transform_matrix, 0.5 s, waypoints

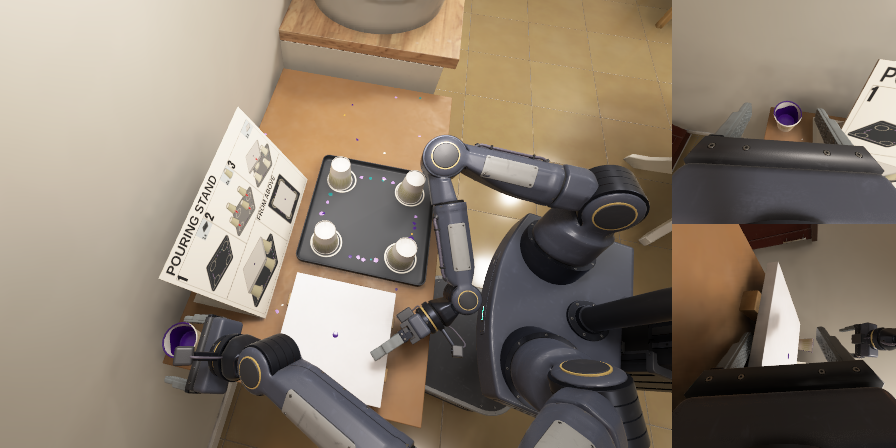R 381 235 59, 58 77 -27, 17 22 96, 92. L 731 380 209, 80 20 -57, 24 -97 0, 92. Base. Camera 471 313 838, 14 -39 -91, -93 -37 2
right matrix: -0.801 0.166 0.576 0.381 0.599 0.216 0.771 0.235 0.004 0.962 -0.273 0.059; gripper: 0.092
left matrix: 0.555 0.243 0.796 0.731 0.140 -0.970 0.199 0.380 0.820 0.001 -0.572 0.209; gripper: 0.092
base: 0.000 0.000 0.000

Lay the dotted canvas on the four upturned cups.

right matrix: -0.795 0.151 0.588 0.378 0.605 0.124 0.787 0.231 0.046 0.981 -0.190 0.063; gripper: 0.054
left matrix: 0.555 0.243 0.796 0.731 0.140 -0.970 0.198 0.381 0.820 0.001 -0.572 0.209
